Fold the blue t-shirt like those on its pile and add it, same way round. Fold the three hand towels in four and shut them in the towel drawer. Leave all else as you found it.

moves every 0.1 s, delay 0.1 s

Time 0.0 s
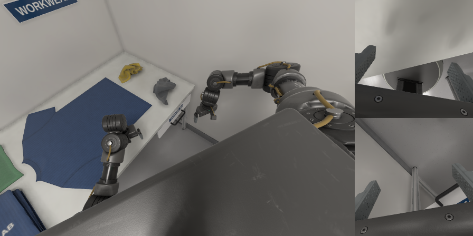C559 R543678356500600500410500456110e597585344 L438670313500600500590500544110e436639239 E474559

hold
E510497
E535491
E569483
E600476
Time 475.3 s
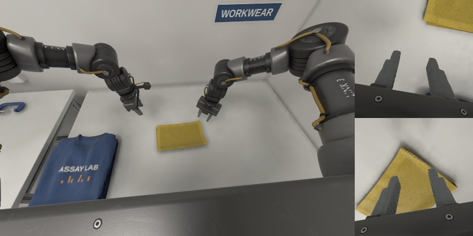C555 R538651353489599499587509452044e591545333 L454630352514598513510512401041e397535316 E495555

R500503489502482501500e503500499 L475482487501500497500
R501504489502481500500e504503499 L475483486501500496500
R501505489502481500500e504507499 L474483485
R501506489501482501500e506511498 L473483484500501497500
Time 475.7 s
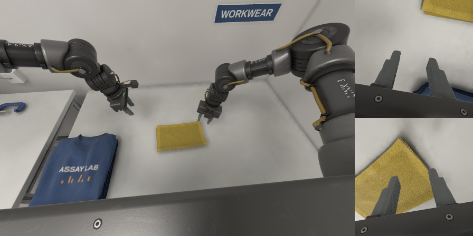C555 R538652349489599499597511478044e592546333 L444622347519597515510513401041e381531306 E495555

R500507490502482501500 L472483484500501497500
R500509489502481501503 L471484483501500496500e467495469
R499508489502481501500e504510500 L470483482501500497500
R499508491501484500500e504514499 L473486483501500497500
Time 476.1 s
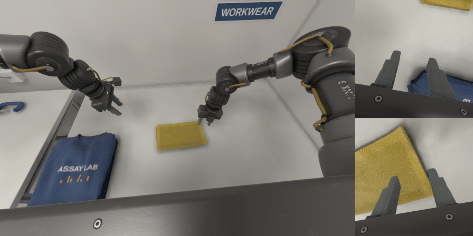C555 R538655345488599499599512502044e593549333 L433616340523596516510514401041e369528294 E495555

R500507494501490500500 L483493488
hold
hold
R501500500
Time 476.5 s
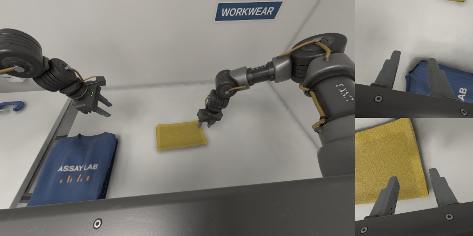C555 R538655343488599499598512514047e595550333 L428612337525595516510514402041e365527289 E495555

hold
hold
hold
hold
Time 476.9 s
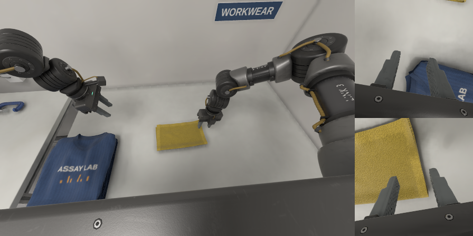C555 R538655343488599499598512514047e595550332 L428612337525596516510514402041e365527289 E495555

R498509500 L500500500
R496517500500500501500
R495523500
R496521501500500501500
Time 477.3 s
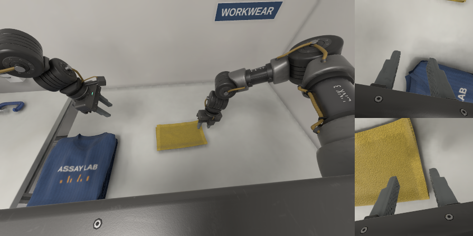C555 R537658343488599498598512514047e594553333 L428612337525596516510514401041e365527289 E495555

R496519500500500501500e492512501
R497517500500500501500
R498515500
R500515499
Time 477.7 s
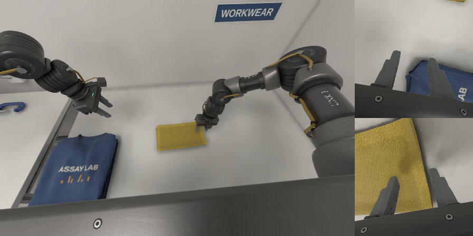C555 R536668343487599498598513514047e591561333 L428614337525596516510514402041e365529289 E495555

R499511500
R499509500500500500494
R499505500500500501500
R498502499500500501493
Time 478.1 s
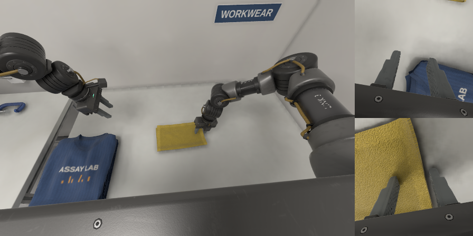C555 R535672343487599498598514514043e590563333 L428614337525596516510514401041e365528289 E495555

R497501499
R496501499500500501494
R496501500
R497501500500500501494
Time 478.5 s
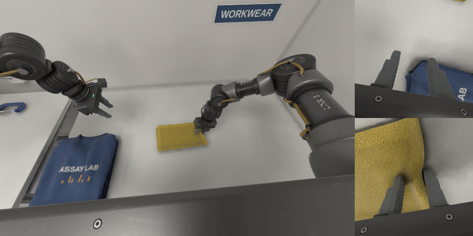C555 R535673343485599498598515514030e590564333 L428614337525596516510514402041e365528289 E495555

R497501499500500501500
R497502499499500501495
R496502499499500501500
R497502499500500501494
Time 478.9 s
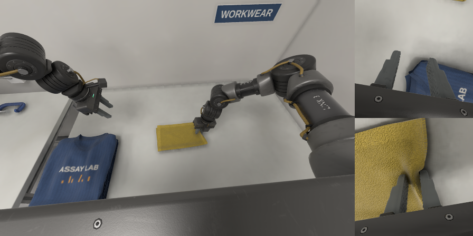C555 R533673343484599498598517514019e590565333 L428614337525596516510514402041e365528289 E495555

R496502499
R497502499500500500494
R497502499
R497503500500500500494
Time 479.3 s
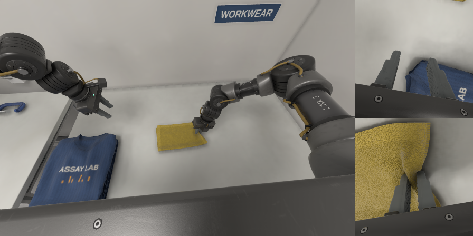C555 R532673343483598498597517514011e590565333 L428614337525596516510514402041e365528289 E495555

R497503500500500500494
R498503499500500500495
R499503499500500499495
hold
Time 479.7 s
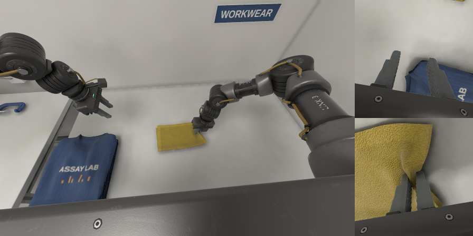C555 R531673343482598498597518514009e590565333 L428614337525596516510514402041e365528289 E495555

hold
hold
R496494499
R492485499
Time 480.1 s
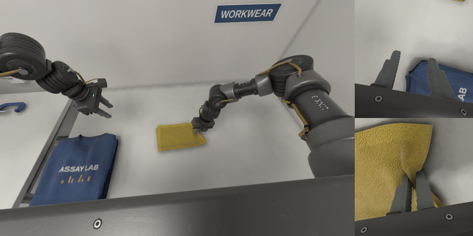C555 R531673343483599498598517514009e589565333 L428614337525596516510514402041e365528289 E495555

R489479499
R488478498
R487478497500500499500
R487479498
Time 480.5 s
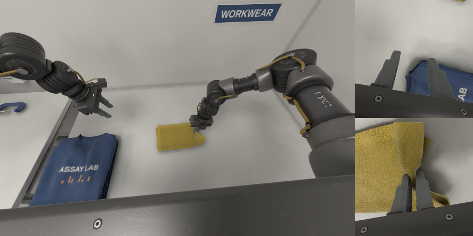C555 R527664342484599498598516514008e587559334 L428614337525596516510514401041e365528289 E495555

R486481498
R485482499
R484483498500500499500
R483483497500500498500e479486505
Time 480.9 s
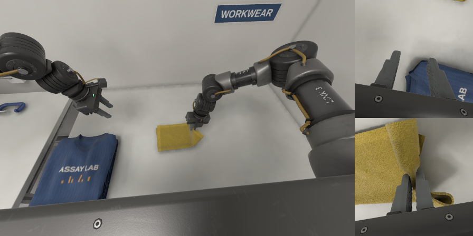C555 R522658341484599498598516514008e584556335 L428614337525596516510514401041e365528289 E495555

R481484497500499497500
R479485497
R478486497500500498500
R478488497500500498500
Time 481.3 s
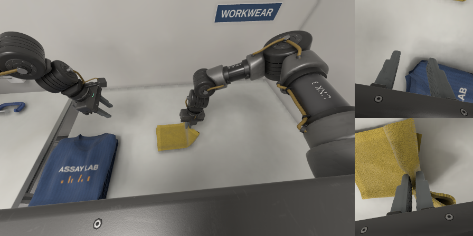C555 R515652340487599498598513515008e577551336 L428613337525596516510514401041e365528289 E495555

R478491497500500498500
R478493497500500498500
R479497496501500498500
R480501497501500498500
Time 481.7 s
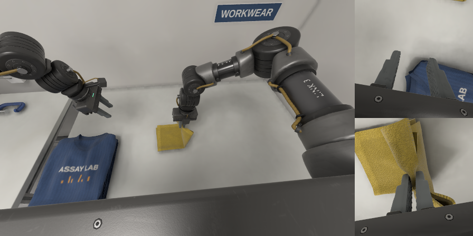C555 R505648339490599498598510514008e565548337 L428613337525596516510514402041e365528289 E495555

R480504497501500498500
R480506497500500498500
R480507497500500498500
R480509497500500498500
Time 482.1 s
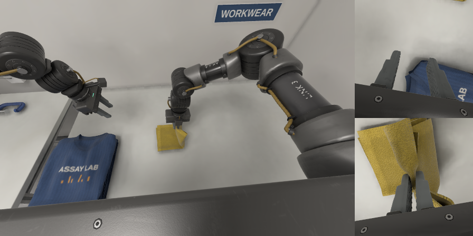C555 R498650338492600499599508514008e556550336 L428613337525596516510514401041e365528289 E495555

R481510497501500498500
R482510497501500498500
R483510497501500498500
R484511498501500498500
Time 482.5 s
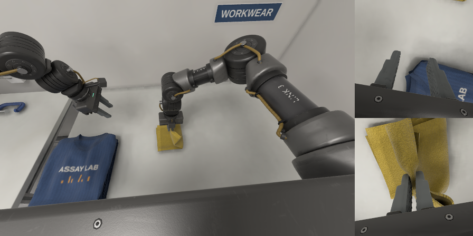C555 R492654337494600499599506514008e549553335 L428613337525596516510514401041e365528289 E495555

R485514497500500498500
R486515498500500498500e476509494
R486515498500500498500
R486514498501500498500
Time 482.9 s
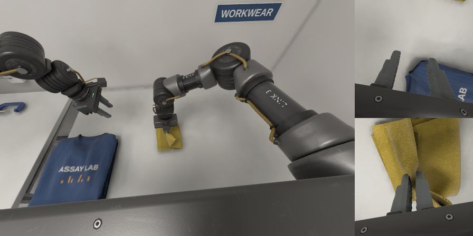C555 R486659336497600499599503514008e541556333 L428613337525596516510514401041e365528289 E495555

R487513497
R489512497501500498500
R489511498
R490510498
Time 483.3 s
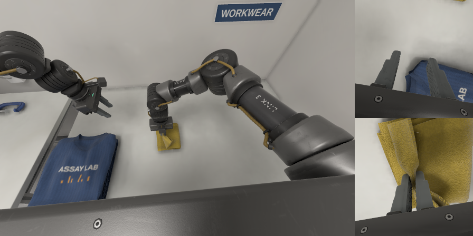C555 R481663335499600500599501514008e534560331 L428613337525596516510514401041e365528289 E495555

R494507499500500499500
hold
R500500500
hold
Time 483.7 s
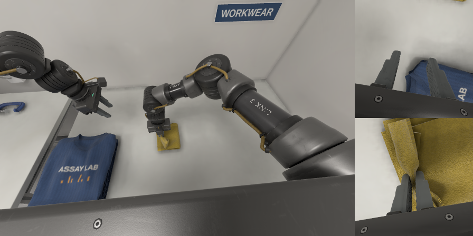C555 R479666335500600500599500514007e529562329 L428613337525596516510514401041e365528289 E495555

hold
R498500500500500501510
R497500499500500503515
R495500499499500504500
R495500498499500504512
R494500498499500504500
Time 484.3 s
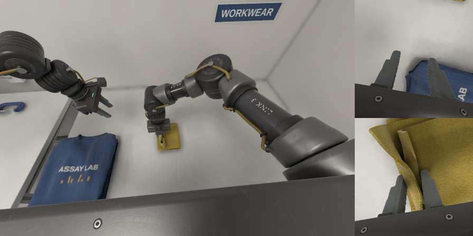C555 R478666335497600499599503514029e531563329 L428613337525596516510514401041e365528289 E495555

R493500498500500504511
R492500498500500504500
R492500498500500504500
R491500498499500504500
